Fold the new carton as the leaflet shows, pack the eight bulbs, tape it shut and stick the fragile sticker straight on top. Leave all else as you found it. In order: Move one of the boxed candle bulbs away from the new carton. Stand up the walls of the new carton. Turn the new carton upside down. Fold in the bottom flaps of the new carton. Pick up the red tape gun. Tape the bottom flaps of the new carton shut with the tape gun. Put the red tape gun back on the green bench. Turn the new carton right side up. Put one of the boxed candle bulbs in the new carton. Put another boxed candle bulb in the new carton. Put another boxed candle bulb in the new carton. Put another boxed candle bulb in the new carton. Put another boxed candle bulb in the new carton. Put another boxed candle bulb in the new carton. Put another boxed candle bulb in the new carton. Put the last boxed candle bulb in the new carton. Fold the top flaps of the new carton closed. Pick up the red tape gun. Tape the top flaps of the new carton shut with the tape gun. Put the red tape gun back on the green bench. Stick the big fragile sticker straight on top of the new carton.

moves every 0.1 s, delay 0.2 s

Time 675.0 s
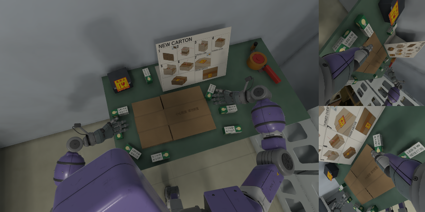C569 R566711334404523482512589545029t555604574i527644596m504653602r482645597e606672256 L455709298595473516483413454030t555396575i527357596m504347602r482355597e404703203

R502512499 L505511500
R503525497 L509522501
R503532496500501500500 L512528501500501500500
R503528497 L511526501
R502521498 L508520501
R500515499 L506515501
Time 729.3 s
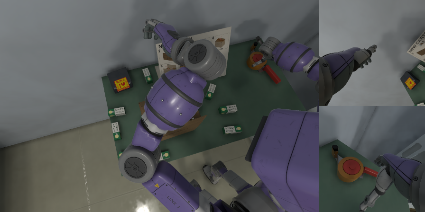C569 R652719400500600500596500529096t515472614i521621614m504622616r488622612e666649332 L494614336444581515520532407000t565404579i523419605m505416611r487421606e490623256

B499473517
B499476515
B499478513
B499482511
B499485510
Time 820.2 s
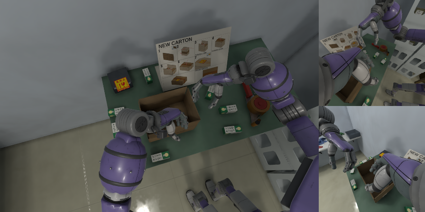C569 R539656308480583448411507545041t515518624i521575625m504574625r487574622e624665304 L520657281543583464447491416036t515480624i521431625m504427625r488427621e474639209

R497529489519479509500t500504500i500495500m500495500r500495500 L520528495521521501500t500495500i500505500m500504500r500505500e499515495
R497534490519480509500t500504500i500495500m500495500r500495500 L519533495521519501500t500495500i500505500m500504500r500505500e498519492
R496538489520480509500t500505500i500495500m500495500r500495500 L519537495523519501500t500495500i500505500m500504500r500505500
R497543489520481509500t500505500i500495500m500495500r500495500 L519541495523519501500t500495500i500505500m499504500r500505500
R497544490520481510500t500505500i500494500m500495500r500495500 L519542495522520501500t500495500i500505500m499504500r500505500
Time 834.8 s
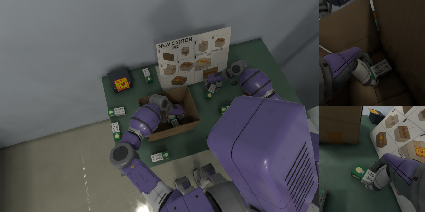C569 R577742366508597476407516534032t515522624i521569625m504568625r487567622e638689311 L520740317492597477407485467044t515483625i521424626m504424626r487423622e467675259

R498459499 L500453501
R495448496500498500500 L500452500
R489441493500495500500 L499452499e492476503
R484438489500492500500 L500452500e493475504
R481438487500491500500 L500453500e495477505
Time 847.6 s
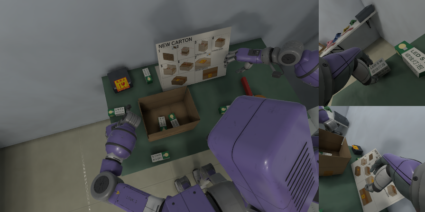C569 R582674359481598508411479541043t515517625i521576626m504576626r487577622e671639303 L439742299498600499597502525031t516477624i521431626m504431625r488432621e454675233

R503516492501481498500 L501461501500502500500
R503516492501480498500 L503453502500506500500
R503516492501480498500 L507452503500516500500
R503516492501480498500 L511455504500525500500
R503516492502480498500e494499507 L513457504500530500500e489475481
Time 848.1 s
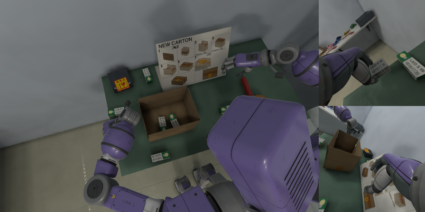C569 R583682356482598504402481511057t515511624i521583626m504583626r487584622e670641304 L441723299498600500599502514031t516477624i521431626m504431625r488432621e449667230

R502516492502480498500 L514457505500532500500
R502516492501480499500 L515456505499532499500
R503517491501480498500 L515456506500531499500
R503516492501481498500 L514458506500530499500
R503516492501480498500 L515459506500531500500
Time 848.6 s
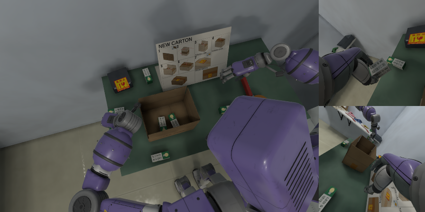C569 R584690351484599501404484475057t515511624i521583626m504583626r487584622e666641309 L448700302498600501592502460031t516477624i521431626m504431625r488432621e445655221

R502516492501480498500 L518462506500531500500
R502516492502480498500 L521466508500531500500
R502516492502480498500 L525472510500531500500e499489498
R503517491501480498500 L529478511500531499500e499491501
R503516492501481498500 L533485512500531499500
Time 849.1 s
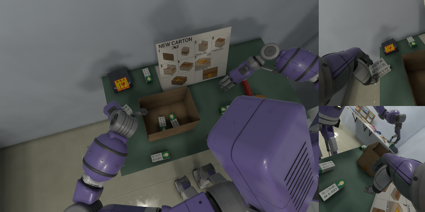C569 R586699347487599498419488443057t515511624i521583626m504583626r487584622e661643314 L458682306498600502557502418031t516477624i521431626m504431625r488432621e444648216

R503517491501480498500e488501510 L537491514500532500500
R502516492501481498500 L539495515500531500500
R502516492501480498500 L542498516500531499500
R502516492502480498500 L543500516500531499500
R502516491502480498500 L543501516500531500500
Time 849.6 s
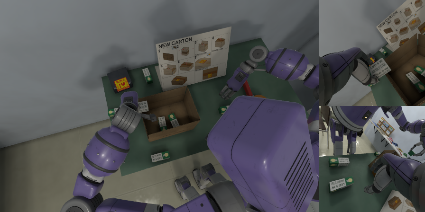C569 R587707342491600496443492418057t515511624i521583626m504583626r487584622e655645319 L477677313500600502505502400031t516477624i521431626m504431625r488432621e444648224

R502516491501481498500 L541501515500530500500e507503529
R503516492501481498500 L540502515500530500500e509503531
R502516492501481498500 L539504515500531499500e511505532
R502516491501480498500 L539508514500531499500
R502516491502480498500 L541512515500531500500
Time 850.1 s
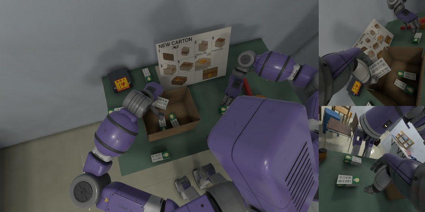C569 R589716338496600496475495403057t515511624i521583626m504583626r487584622e648647323 L499678322501600501451501413031t516477624i521431626m504431625r488432621e448651240

R503516491502481498500 L541518515500531500500t499489498i500507498r500501500
R503516492501481498500 L540521515501531500500
R502515492501481498500 L536522513501529500500
R501510494501488499500e492500504 L522515508501518500500
hold
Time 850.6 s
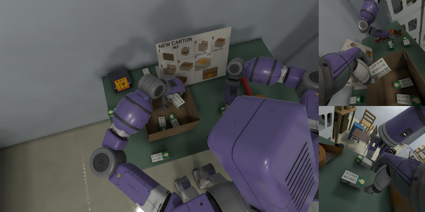C569 R590724333500600498510498401057t515511624i521583626m504583626r487584622e642650326 L519687329502600501413502451031t515477624i521431625m504431625r488432621e459657259

L500500500
L499500500500500500500
hold
L500500500
Le498496500
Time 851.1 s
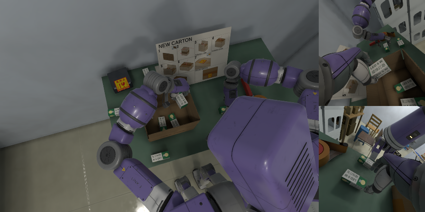C569 R590725333500600498514498401057t515511624i521583626m504583626r487584622e642650326 L521689330502600501410502457031t515478624i521431625m504431625r488432621e461658261

Lt501488498e496487499
Le494478499
Le494473498
Le495473498
Le497472499
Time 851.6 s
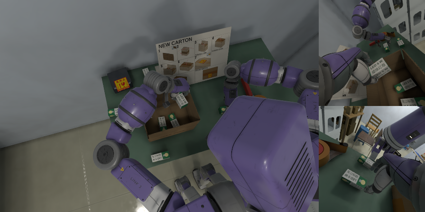C569 R590725333500600498514498401057t515511624i521583626m504583626r487584622e642650326 L521689330502600501410502457031t516477624i522431625m504431625r488432621e459651260

Le499474500
Le500482500
hold
hold
hold
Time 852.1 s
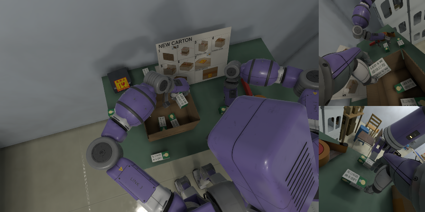C569 R590725333500600498514498401057t515511624i521583626m504583626r487584622e642649326 L521689330502600501410502457031t516477625i522431625m504431625r488432621e458640260

R508515502500499500500 L499519500
R515529503500498500500t500502500i500497500m500497500r500497500 L499539500
R515537502t500505500i500498500m500499500 L501549501e502522502
R510533501500499500500t500510499i500496499m500498499 L503547503e505520505
R505527500t500502500i500499500m500499500 L504548503e506522505
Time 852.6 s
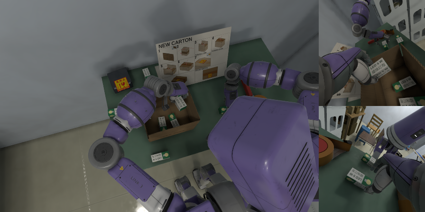C569 R595734334500600498515498401054t515513624i521581626m504582626r487582622e642654325 L521701330502600501410502457031t516477625i522431625m504431625r488432621e458646260

R501518500t500501500i500498500m500497500r500497500 L504548503e508525505
R500509500t500503500i500495500m500495500r500495500 L506547504e511525507
R500503500t500504500i500495500m500495500r500495500 L508546506e513525508
R500501500i500495500m500495500r500494500 L507546505e514525507
Rt500503500i500495500m500495500r500494500 L504546503e513525504
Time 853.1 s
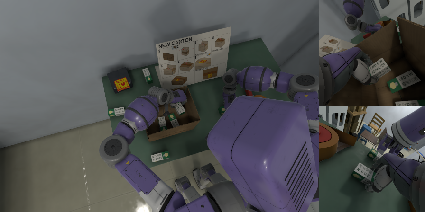C569 R596743334500600498516498401042t515519624i521576625m504577625r487577622e640657325 L524725333502600501410502457031t516477625i522431625m504431625r488432621e463659264

Rt500503500i500495500m500495500r500494500 L501533501
Rt500503500i500495500m500495500r500494500 L501520499t501491498i499505499m500502499
Rt500504500i500495500m500495500r500494500 Lt500497500i500502500m500501500r500501500
Rt500499500i500501500m500495500r500499500 L500502500t500501500i500499500m500499500r500499500
Rm500495500 L500500501t500501500i500499500m500498500r500498500
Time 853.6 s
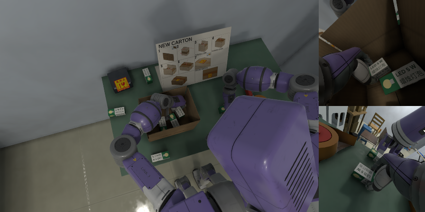C569 R596743334500600498516498401033t515521625i521570625m504570625r487568622e640657325 L525740333502600501410502457032t516478625i521431625m504431625r488432621e468667265

Rt500505499i500497499m500500499r500498499 Lt500501500i500498500m500498500r500497500
Rt500511498i500494499m500500499 Lt500502500i500498500m500497500r500497500
Rt500515497i500492499m500498499 Lt500504500i500495500m500494500r500494500
Rt500513498 Lt499503500i500496500m500493500
Lm500494500
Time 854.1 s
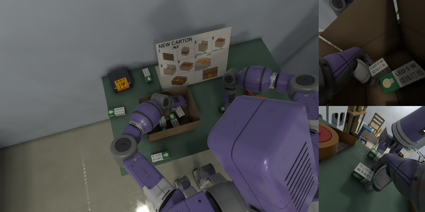C569 R596743334500600498516498401032t516522624i521569625m504569625r487567622e640657325 L525740333502600501410502457039t516481625i521427626m504428625r488427622e468667265

Rr501498499
hold
hold
R500498500 L500497500t500499500m499499500
R500489500 L500482499m499500500
R500476500 L499465499
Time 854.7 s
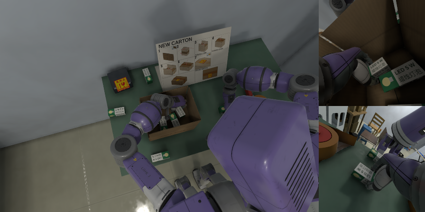C569 R596742334500600498516498401031t516522625i521569626m504569625r488568621e640657325 L525740333502600501410502457044t515483625i521425626m504422625r488424622e468667265

R498462500500501500500 L497456498m500501500
R495451500500504500500e511478498 L496456497m501502500e488473496
R488445499500511500500e510476498 L495456496
R480441498500517500500m501497499r500499500e508477498 L495455496
R477441497500520500500e508480497 L495456496
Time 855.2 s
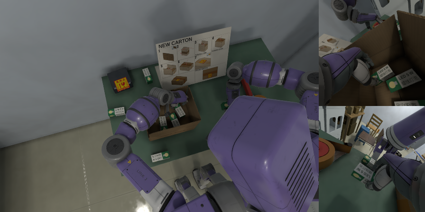C569 R594722334500600499509499400031t516523625i521569626m504569625r488568621e645648324 L523719332501600501410502457043t515482625i521425626m504424625r488424622e462655263

R476440497499521500500e505480498 L495455497
R475442497499522500500e502481499 L496456497
R472442497499522500500e499481500 L494456496500499500500
R465448496500523500500e495483502 L486460493500496499500
R457456495500524500500e488483505 L476466489501492498500
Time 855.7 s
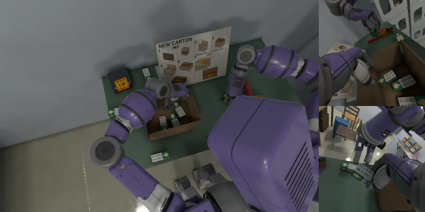C569 R581692332500600499472498404031t516523625i521569626m504569625r488568622e648638323 L521696330502600501410502456043t515482625i521425626m504424625r488424622e458644260

R447469494500525500500e480486509 L464476484502487498500
R440482494499524500500e474488511 L457484481503483498500
R437494493499522500500e467491513 L455491480502482497500
R436497494500521501500e464491512 L454488481503482497500
R436501493500522501500e461492511 L454490480503482497500
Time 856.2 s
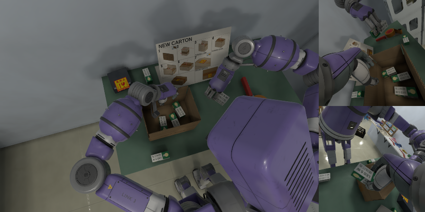C569 R554677329500600498435499424031t516523625i521569626m504569625r488568622e636631328 L503684322504600506423507437043t515482625i521425626m504424625r488424622e448638240

R437502493501522501500e461490508 L455490480503482497500
R437503493501522501500e457488506 L456489480503482497500
R436506494501522501500e454486503 L455489480503482498500
R436514494500522501500e451490501 L454491480503482498500
R438517494501521501500e448489497 L454489480503483498500
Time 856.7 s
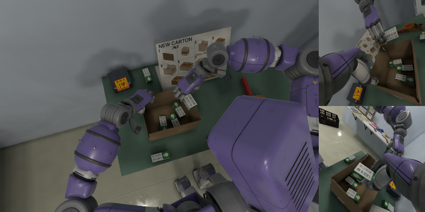C569 R521678325499600499411499454031t516523625i521569626m504569625r488568622e614625332 L480679312506599514448515416043t515482625i521425626m504424625r488424622e444639215

R440526494500521500500e445490493 L454490480502482497500
R447527495501519501500e448492490 L459490482503483497500
R467520497501513501500e467495492 L474494488502489499500
R487509499e485498496
Re499501500
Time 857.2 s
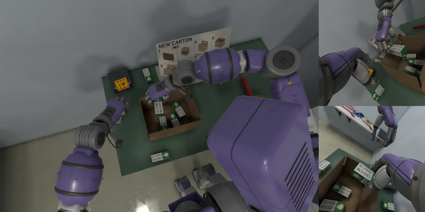C569 R493688321499600499401499485031t516523625i521569626m504569625r488568622e589621328 L459674303506598520475521406043t515482625i521425626m504424625r488424622e445640197

hold
hold
L499500500
hold
R502510502
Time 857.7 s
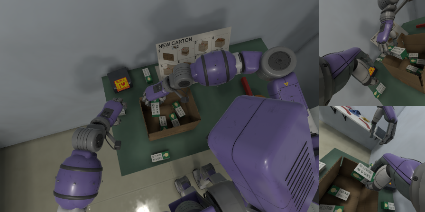C569 R493689321498600499401498487031t516523625i521569626m504569625r488568622e589621328 L459674303505598520475521406043t515482625i521425626m504424625r488424622e445639197

R504528504500501500500
R503543505500502500500e494518503
R500548503
R497548501e489530502
R496547500e490536502
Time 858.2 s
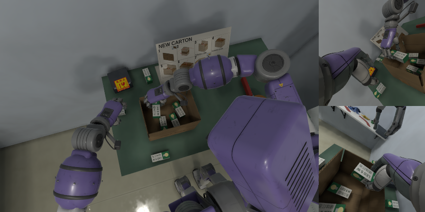C569 R494704323498600499401498488031t516523625i521569626m504569625r488568622e587628329 L459674303505598520475521406043t515482625i521425626m504424625r488424622e445640197

R493548500e487535499
R491547501
R490545501
R493547500
R496539501
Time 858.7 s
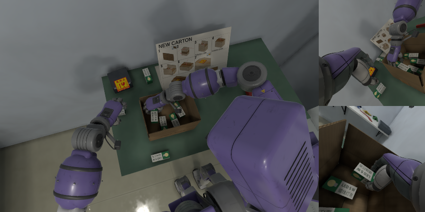C569 R490728323498600499401498488031t516523625i521569626m504569625r488568622e581646328 L459674303505598520475521406043t515482625i521425626m504424625r488424622e445640197

R499527501
R499513500t500506499i500496499m500498499r500499500e496507496
R500504500t500501500i500499500m500500501r500500501
R500501500t500499500i500501500m500501500r500501500
Rt500499500i500502500m500502500r500502500
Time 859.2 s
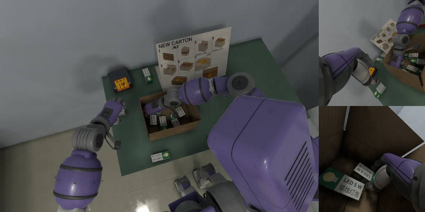C569 R489740323498600500401498488032t516522625i521569626m504569626r488568622e578656326 L459674303505598520475521406043t515482625i521425626m504424625r488424622e445639197

Rt500498500i500503500m500503500r500503499
Rt500498500i500503500m500504500r500503500
Rt500496500i500505500m500507500r500506500
Rt500498500
Rm500506499r500504500
hold
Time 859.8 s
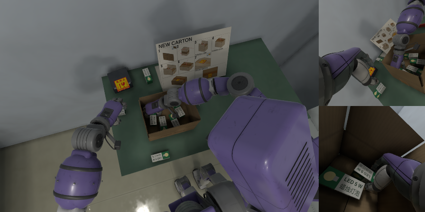C569 R489741323498600500401498488042t515518625i521575626m504575626r488574622e578656326 L459674303505598520475521406043t515482625i521425626m504424625r488424622e445639197

hold
hold
R500489500m499500500e504495503
R501470500e509485507
R503454500m500499501
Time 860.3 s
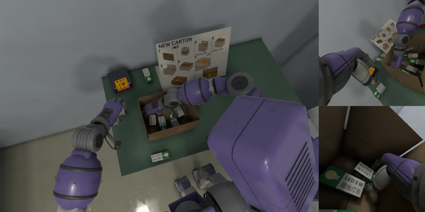C569 R489740323498600500401498488045t515517625i521576626m504578625r488576622e578655326 L459674303505598520475521406043t515482625i521425626m504424625r488424622e445640197

R505448500m500498501
R506450499
R507451499e512466504
R506451499
R506450499
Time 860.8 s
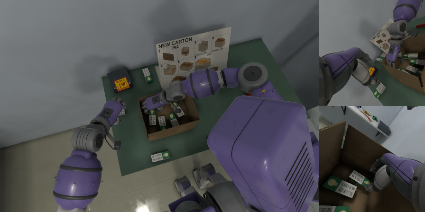C569 R491717323498600500401498488044t515517625i521576626m504577626r488576622e586639330 L459674303505598520475521406043t515482625i521425626m504424625r488424622e445640197

R507451499
R507451499e512473499
R505460500
R502481500
R500495500
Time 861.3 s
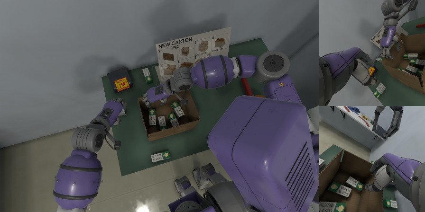C569 R495692323498600500401498488044t515517625i521576626m504576626r488576622e592626330 L459674303505598520475521406043t515482625i521425626m504424625r488424622e445640197

R500501500
hold
B500499497
B500498487
B501495472
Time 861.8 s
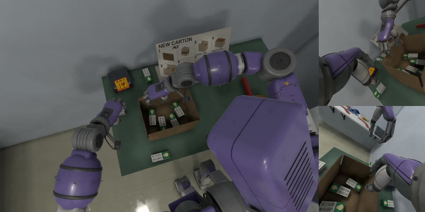C569 R495689323498600500401498488044t515517625i521576626m504576626r488576622e593625330 L459674303505598520475521406043t515482625i521425626m504424625r488424622e446640198

B502492457
B502490444
B502488435
B502487428
B503486424
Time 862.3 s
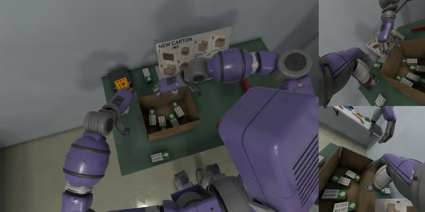C569 R513689334498600500400498502044t515517625i521576626m504576626r488576622e613625327 L474674320508598519462521410043t515482625i521425626m504424625r488424622e447640220

B503487423
B502487427
B502488433
B502490442
B502492455
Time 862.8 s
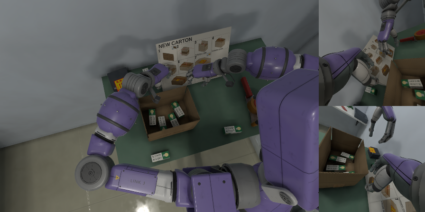C569 R551689350498600500404498529044t515517625i521576626m504576626r488576622e645625316 L509674346513598516439521423043t515482625i521425626m504424625r488424622e456640257

B501494468
B500497483
hold
hold
hold
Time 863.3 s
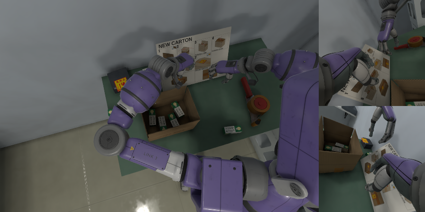C569 R569689353498600501409498540044t515517625i521576626m504576626r488576622e657625310 L528674354514598515430521431043t515482625i521425626m504424625r488424622e463640270

hold
hold
hold
hold
R526496497501504501500 L478503515498492498500t500503500i500497500m500497500r500497500
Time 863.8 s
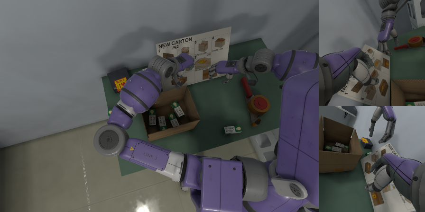C569 R569689353498600501408498540044t515517625i521576626m504576626r488576622e656625310 L528674354515598515430521431043t515482625i521425626m504424625r488424622e462640270

R552492493502509502500 L456507530496483497500t500509500i500492500m500492500r500491500
R566489491503511503500e558488467 L445508537495479496500t500514500i500487500m500487500r500486500
R565489490502511503500e554491463 L446508537495479496500t500517500i500483500m500484500r500484500
R565490491502511503500e552497459 L443509538495478496500t500518500i500482500m500483500r500485500
R563491491502511503500e548502456 L445510537495478496500t500517498i500483499m500482500r500486500
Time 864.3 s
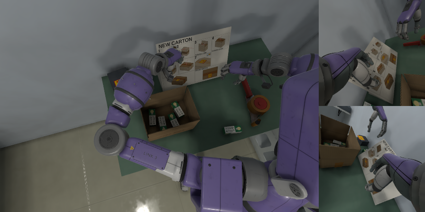C569 R589686350495600505414493550044t515517625i521576626m504576626r488576622e678621298 L510676365516598513448520417063t515492625i521414626m504414625r488413622e463640272

R565490491502511502500e545505452 L446516536495477496500
R564490491502510502500e540510451 L451524533494475496500r500492500
R564491491501510502500e535514450 L462541525494474496500
R565490492502511503500e530516448 L474554518494474496500
R565490491502511503500e525517448 L487565509495476496500
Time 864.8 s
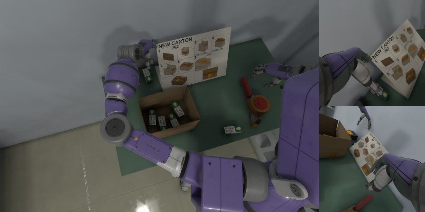C569 R622681346491599510426486565044t515517625i521576626m504576626r488576622e700625274 L484685383520597510487512402096t515512623i521396625m504394626r488394622e467641281

R564490491502511502500 L495567503495477496500
R564489491502511502500 L500566500496478496500
R559491492501510502500 L500563500496480497500e511514516
R538494495501506502500 L501541500497487498500
R514498499
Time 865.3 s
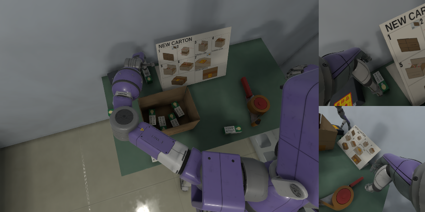C569 R655675342488598516441480578044t515517625i521576626m504576626r488576622e710635249 L479718386524597509529502404096t515512623i521396625m504393626r488393622e471649288

hold
hold
L500500500
hold
hold
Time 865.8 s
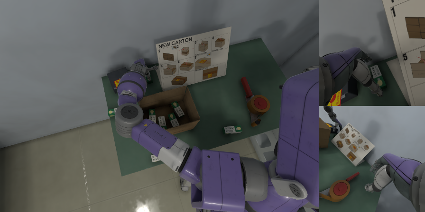C569 R662674341488598517444479580044t515517625i521576626m504576626r488576622e710636247 L479725386524597509536500407096t515512623i521396625m504393626r488393622e472650289

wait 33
L500518507500501500500
L500535513
L501539511
L501531506
L501523501
